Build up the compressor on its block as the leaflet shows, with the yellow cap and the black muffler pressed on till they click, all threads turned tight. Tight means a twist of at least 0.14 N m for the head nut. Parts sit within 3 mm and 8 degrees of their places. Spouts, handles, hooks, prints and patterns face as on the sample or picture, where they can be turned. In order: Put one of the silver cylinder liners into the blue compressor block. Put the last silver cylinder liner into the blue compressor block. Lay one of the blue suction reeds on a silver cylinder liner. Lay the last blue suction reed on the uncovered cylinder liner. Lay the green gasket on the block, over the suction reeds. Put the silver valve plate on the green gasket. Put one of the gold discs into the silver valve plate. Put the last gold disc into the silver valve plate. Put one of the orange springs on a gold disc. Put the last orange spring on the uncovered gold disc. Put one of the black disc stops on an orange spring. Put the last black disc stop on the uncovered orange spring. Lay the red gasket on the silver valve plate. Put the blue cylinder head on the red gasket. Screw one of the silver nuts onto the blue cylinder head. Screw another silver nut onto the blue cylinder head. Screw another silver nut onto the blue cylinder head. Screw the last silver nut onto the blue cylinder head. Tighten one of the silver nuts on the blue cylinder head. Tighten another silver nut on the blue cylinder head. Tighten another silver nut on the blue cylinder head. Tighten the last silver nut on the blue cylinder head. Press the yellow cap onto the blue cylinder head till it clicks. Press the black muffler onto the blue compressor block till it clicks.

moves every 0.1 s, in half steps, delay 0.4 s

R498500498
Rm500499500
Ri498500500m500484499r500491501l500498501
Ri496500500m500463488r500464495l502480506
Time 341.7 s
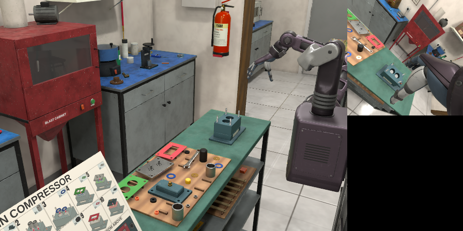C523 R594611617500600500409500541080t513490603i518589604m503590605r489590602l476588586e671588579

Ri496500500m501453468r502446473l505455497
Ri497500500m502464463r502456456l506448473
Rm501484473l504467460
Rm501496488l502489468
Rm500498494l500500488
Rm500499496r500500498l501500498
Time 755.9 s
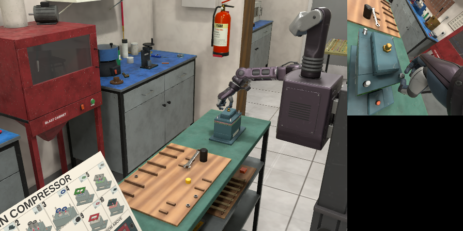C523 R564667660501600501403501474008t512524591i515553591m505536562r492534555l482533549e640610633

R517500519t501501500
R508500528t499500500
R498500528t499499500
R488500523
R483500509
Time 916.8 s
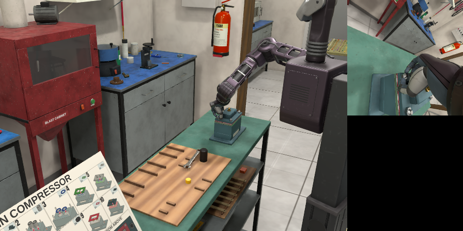C523 R553668635517598506462500592008t515525591i515554591m505537563r492534556l482533550e605583631

R500474498500498500500
R502454500500494500500
R504452504500486500500
R507466508498478502500t499497500i499502500
R509480513498472502500
R511486515498468502500t500498500
R511488517496464502500i500501500e564506526
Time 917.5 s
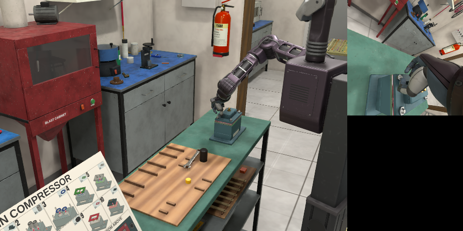C523 R553661635516598507457501590008t515525591i515554591m505537563r492534556l482533550e608578632

R511488519496460504500e574526529
R513490521496458504500e584532528
R515490521498458504500e571524519
R513492521496460502500
R511494519496460502500
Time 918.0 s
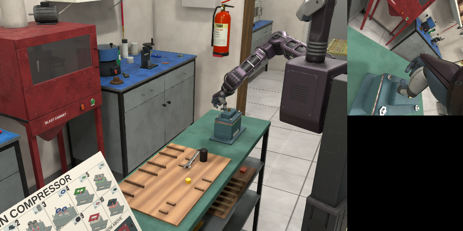C523 R555657640512599508433502575011t514523591i514556592m505537563r492534556l482533550e621578637

R511494519496460502500e553508506
R513496521496458502500e548510505
R513500521496458502500e540510503
R513502521496458500500e532508502
R511502521496458500500e522510501
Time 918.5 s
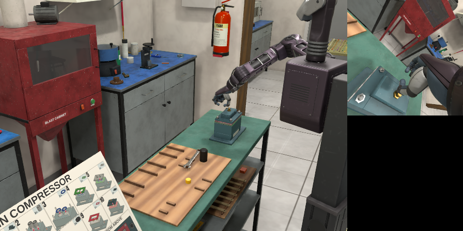C523 R558655646506599509411502546011t515523591i514556592m505537563r492534556l482533550e636581641

R511504521496460500500e518512501
R512504523496460500500e514518501
R513506521496458500500
R511508519496458500500
R511508519496458500500
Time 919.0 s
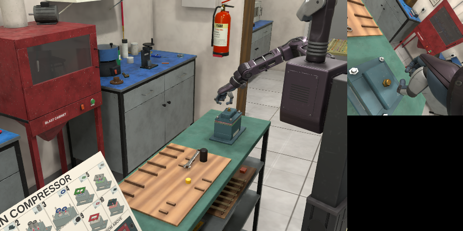C523 R562656652503600506401502512011t515523591i514556592m505537563r492534556l482533550e644583641

R511512519496458500500
R511514517496462500500
R507514514496470500500
R505512508498480500500
hold
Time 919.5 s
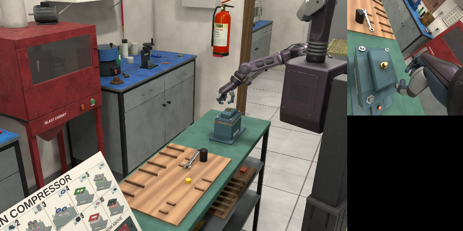C523 R565658657501600503403502478011t515523591i514556592m505537563r492534556l482533550e645592641

R502502498502496498500
hold
hold
R500498498500500500500
hold
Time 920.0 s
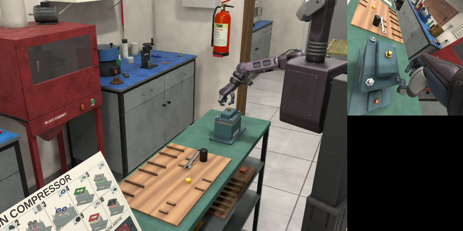C523 R566661660501600501407501463011t515523591i514556592m505537563r492534556l482533550e642597641

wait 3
R500506496500494500500
R500512496500488502500
R498520496500486502500
R500522498500488500500
R500524498500492500500
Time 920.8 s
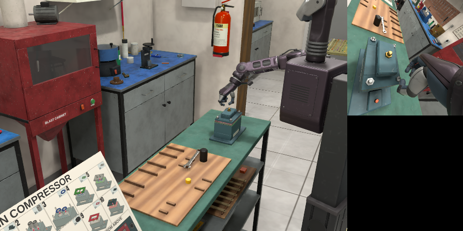C523 R566661660501600501408501461011t515523591i514556592m505537563r492534556l482533550e641597641

R500520498500496500500
R500512496
hold
hold
hold
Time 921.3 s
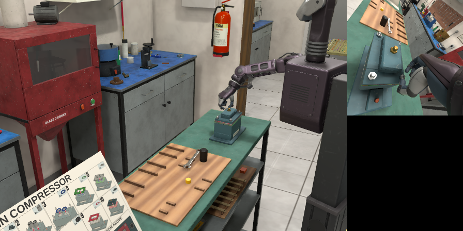C523 R566667660500600500412501453011t515523591i514556592m505537563r492534556l482533550e638602640

Rt500505500i500495500
hold
Ri501495500
Rt500498500i501495500
Rt500499499i500498499m500500499
R500500498t501505497i501494497m500500498r500500498l500500498
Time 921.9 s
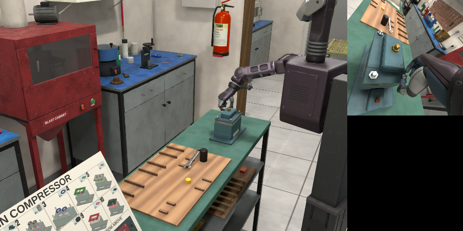C523 R566668660501600501412501453007t515526591i515553592m505537563r492534556l482533550e638602640

Rt501515493i502488492m500500497
Rt502518491i503485490m500500497r500500497l501500498
R500498496500506500500m500500497l501500498
R500498496500518500500t503517491i500484490m500500497r500500498e516488501
R500498498500528500500r500500498l500500498
R500500498500532500500m500500497r500500498l500500498
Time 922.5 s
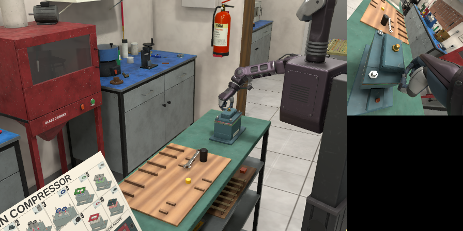C523 R566668660500600501412501453002t514527590i518548591m505537560r492534554l482533549e638602640

R500500498500532500500t504517490r500500498
R500500498500532500500
R500500498500532500500t504516491i503485490m500500498r500500498l500501498
R500500498500532500500
R500500498500532500500i503486490m500501498r500501498e508472501
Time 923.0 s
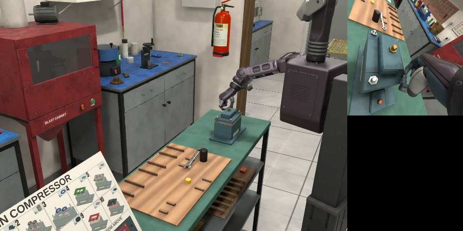C523 R566667660501600500404501471002t513528590i516549592m505537556r492534551l483533546e642599641

R500500498500532500500t504515491i503486491l500501499
R500500498500532500500
R502500498500532500500r499501499e496476502
R502500498500532500500e498482502
R502502498500532500500e502492502
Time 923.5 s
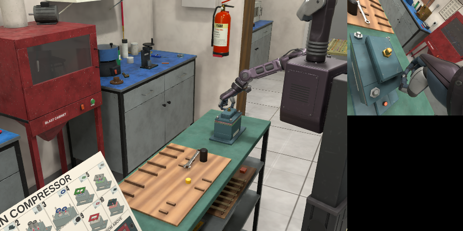C523 R566667660501600500400501498003t513527590i515549592m505537553r492534549l482534544e644593641

R502502498500532500500
R502500496500532500500
R502500496500534498500t504514492i502487491r500501499
R502502498498534498500
R502500498500526500500
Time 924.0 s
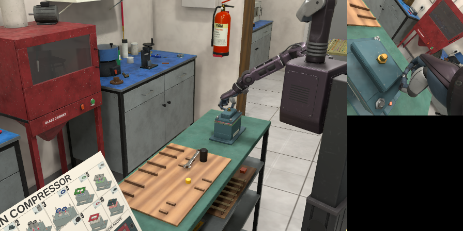C523 R566667660500600500403500525003t513528590i516549592m505538553r491535548l482535543e644589641

R502500496500514500500
R500500496500506500500t505515492i502485490
hold
hold
Rt504511494i502489493
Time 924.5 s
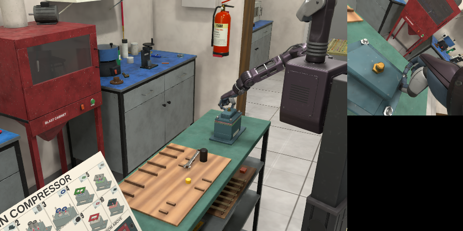C523 R566667660501600500412501547003t513528590i517549592m505538553r491536547l482535543e645591641

Rt501504498i501496498
Rt500499500i500501500
Rt499496500i498503500
Rt500495501i499505500
Rt499496500
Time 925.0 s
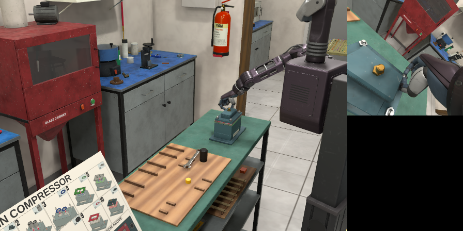C523 R566667660501600500413501549003t514528590i517549592m505538553r491536547l482535543e645591641

Rt500499500i499503500m500499502r500500501l500500501
Rm500500505r500497503l501498502
Rt501501500m500500505r500498505l500499504
Rm500500505r500499503l500499503
Rm500500504r500500502
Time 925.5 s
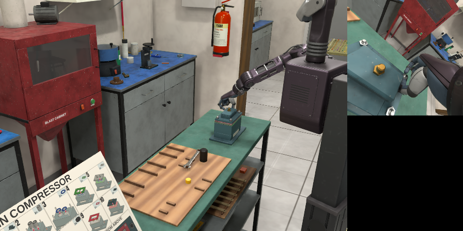C523 R566668660501600499413501549010t513523590i515554592m505538553r491536547l482535543e645591641

Rm500499504r500500502l500500501
Rl500500501
Rr500500502l500500501
R500500496500488500500r500500502l500500501
R500500496500466500500l501500501e500490500
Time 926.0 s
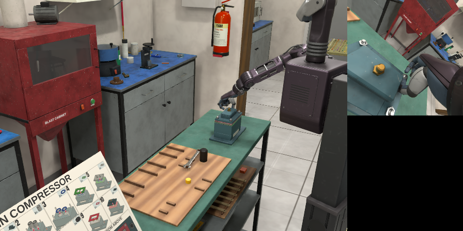C523 R566668660501600500413501549009t514524590i515554592m505537560r492534552l482533547e645591641

R500500498500448500500r500500502l501500501e500498500
R498498500502440500500l500500501e504522500
R498498500502440500500l500500501
R500498498500436500500l500500501
R500496496500434502500
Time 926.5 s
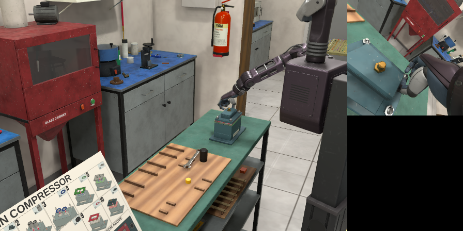C523 R566668660501600499407501536008t514524590i515555592m505536562r492534554l482533548e645590641

R498498494500434502500
R498498494500434500500
R498500494500434500500
R498500496502434500500
R498500496502434500500e429506491
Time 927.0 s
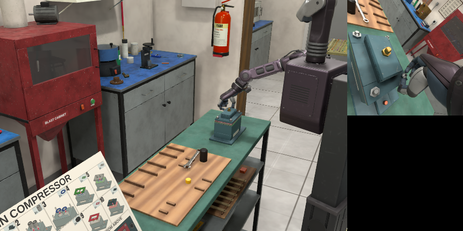C523 R566668660501600500401501483008t514524590i515555592m505536562r492534556l482533550e644600641

R500498496502440500500
R500496496500462500500
hold
hold
hold
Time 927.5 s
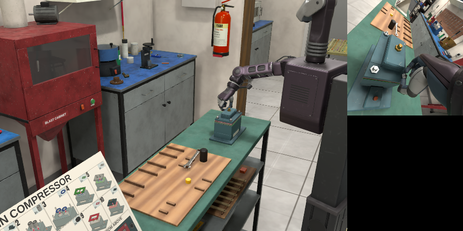C523 R566668660500600500426501433008t514524590i515555592m505536562r492534556l482533550e629604638

hold
Rt500505500i500495500
hold
Ri500495500
Rt500500499i500499499
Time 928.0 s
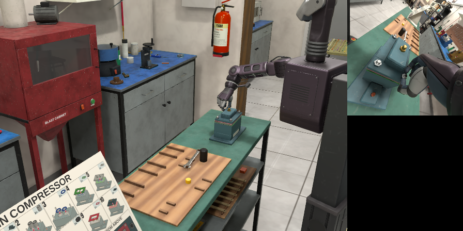C523 R566667660500600500434500425008t514524590i515555592m505536562r492534556l482533550e627605638

Rt501506497i501494496m500500498r500500498l500500499
Rt502513493i503488492m500500497l500500498
R500500496502502500500t502517491i503486491r500500497l501500498
R500500496502514500500m500500497l501501498
R500500496500524500500t502518490i503485491m500500497r500500498l501501498
R500500498500530500500t503518490r500500498
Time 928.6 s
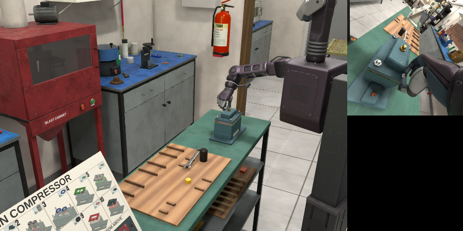C523 R566667660500600500434500425003t514527590i515549590m505536560r492534554l482533549e627605638

R500500498500532500500m500500497r500500498l500500498
R500500498500534500500t504518489r500500498
R500500498500534500500
R500500498500532500500m500501498r500500498l500500498e530486504
R500500498500532500500
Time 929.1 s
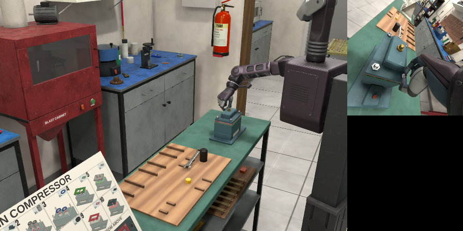C523 R566667660501600501421501439002t513528590i516549591m505536556r492534551l482534546e634604639

R500500498500532500500
R500500498500532500500m500501499r500501499l500501499
R500500498500534500500
R500500498500534500500
R500500498500532500500t506516490i502486492r500501499
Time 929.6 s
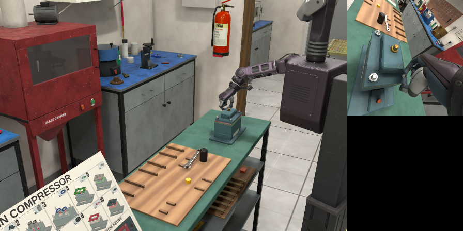C523 R566667660501600501407501464002t512528590i516549591m505537554r492533549l482534544e641601640

R500500498500530500500
R500500498500524500500e506480502
R500502498500516500500i502487492r499501499
R500502498500512500500t507515491
R500502498500512500500i502487493
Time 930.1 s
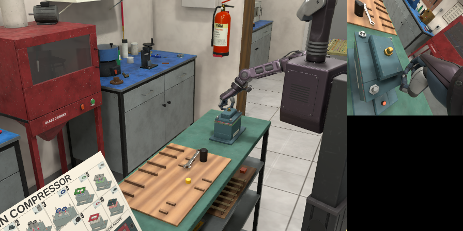C523 R566667660501600500400501491003t512528590i516549591m505538553r492535548l482535543e645597641

R500502498500512500500
R500502498500512500500
R500502498500510500500i502488493
R500502498500510498500
R500502498500512498500
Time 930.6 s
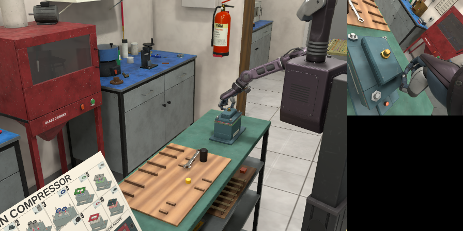C523 R566667660500600500400500503003t512528590i516549591m505538553r491536547l482535543e645594641

R500502496500512498500
R500502496500512500500
R500502496500514500500
R502502496500520500500
R502502496500526498500
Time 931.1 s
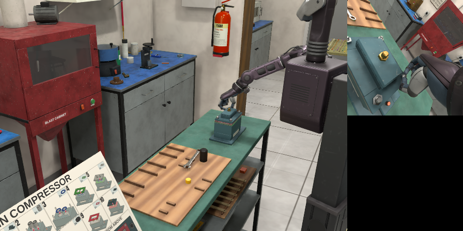C523 R566667660501600500401501512003t513528590i516549591m505538553r491536547l482535543e645592641

R500502496500522498500
R500502496500516500500
R500502496500512500500
R500502496500512498500
R500502496500512498500
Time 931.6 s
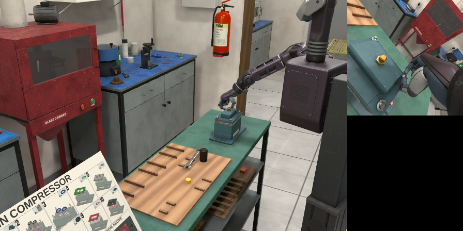C523 R566667660501600500404501528003t513528590i516549592m505538553r491536547l482535543e644589641

R500502496500512500500
R500502496500512500500
R500502498500512500500t507516491
R500502498502512498500
R502502498502512498500
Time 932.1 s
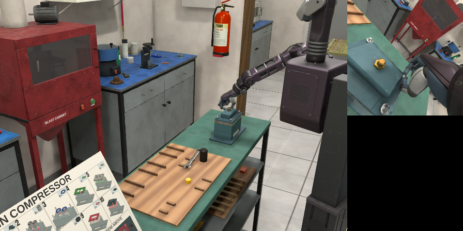C523 R566667660500600499407501537003t512528590i516549592m505538553r491536547l482535543e645590641

R502502498500512498500
R502502498500512500500
hold
Rt507516490i502486492
hold
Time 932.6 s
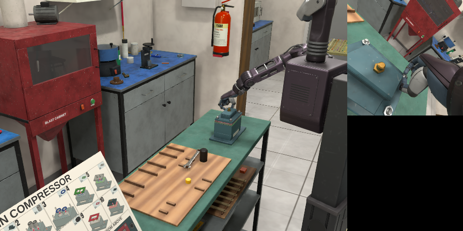C523 R566667660501600500411501546003t513528590i516550592m505538553r491536547l482535543e645591641

hold
R500498498500500500500t506517490i502485491
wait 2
Ri503486491
hold
R500498498500500500500
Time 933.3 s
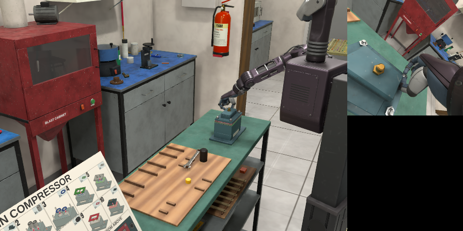C523 R566667660500600499412500548004t515528590i516550592m505538553r491536547l482535543e646592641

hold
hold
hold
Rt504512494i502490495
Rt501503499i500497499
Rt500498500i500502500
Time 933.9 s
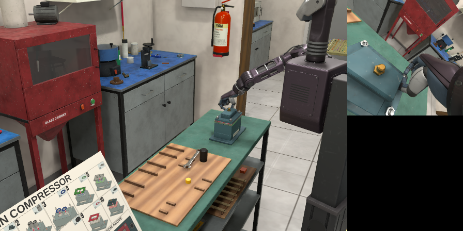C523 R566667660500600499412500547004t515527591i515550592m505538553r491536547l482535543e646592641

Rt500496500i499504500
Rt500495500i500505500
Rt500497500m500499503r500499502l500500501
Rt500499500i500502499m500500505r500498505l500498504
R500500496m500500505r500500504l500499503
Rt500501500m500500505r500500503l501498503
Rm500499504r500500502l501499503
Rm500499504
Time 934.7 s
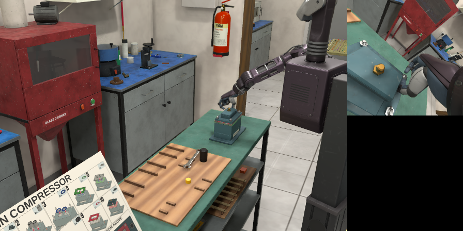C523 R566667660500600499412500548010t515523591i515555592m505537554r491535548l482535543e646592641

Rr500500502
Rl500500501
R500498498r500500502l500500501
R500488498l500500501
R500474496500500498500
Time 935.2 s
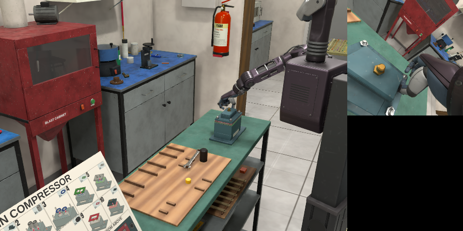C523 R566667660500600499412500548009t515524591i515555591m505537562r491534553l482533548e646592641

R500472496500494498500
R500482496502488498500
R500492498500482500500
R498496498500480500500
R498496498500480500500
R500496496500482500500
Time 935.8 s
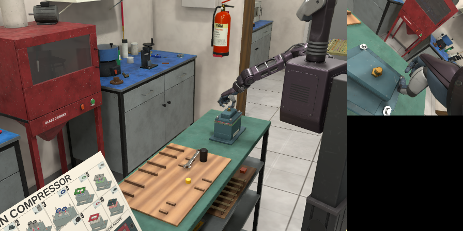C523 R566664660501600499412501547009t515524591i515555591m505537562r491534555l482533550e646589641

R500496498500482500500
R500498498500480500500
R498498496500478500500e496498498
R500496496500474502500
R500496498502470500500
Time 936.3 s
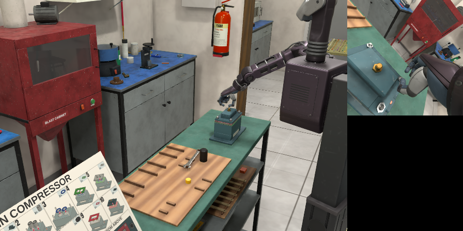C523 R566662660501600499405501531009t515524591i515555591m505537562r491534555l482533550e646588641

R502498498502468500500
R500498498500466500500
R500496498500464500500
R498496498500462500500
R498496496500464500500
